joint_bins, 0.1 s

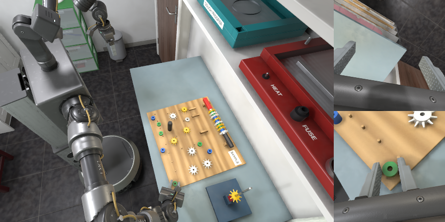R joints 62 103 -120 97 7 36 -127, 297 -584 25, 57 51 -64, 67 -75 0, 29. L joints 150 28 -119 137 -53 37 -162, 350 190 334, 0 0 -100, 0 100 0, 110. Torso joints 768. Base. Camera 144 -731 1017, 30 46 -83, 84 -54 1

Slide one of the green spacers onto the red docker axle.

128 128 128 128 128 128 128 0 128 128 128 128 128 128 128 255 128 128 128 128
